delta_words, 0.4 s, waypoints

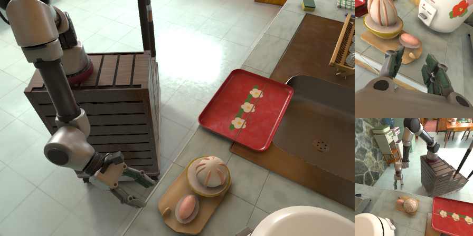R -104 705 308, 77 58 -25, -31 0 -95, 54. Camera 813, 0 77 64, 100 0 0

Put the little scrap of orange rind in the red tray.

R right 69 down 63 near 26 cw 3
